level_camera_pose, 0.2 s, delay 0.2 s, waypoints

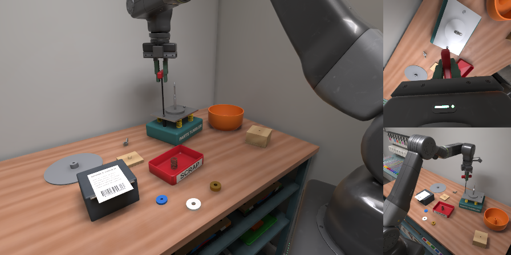R -109 150 755, 0 100 0, 100 0 -7, 16. Base. Camera 402, 0 42 91, 100 0 0
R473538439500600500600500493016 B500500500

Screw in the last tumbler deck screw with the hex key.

R473538439500600500570500571000
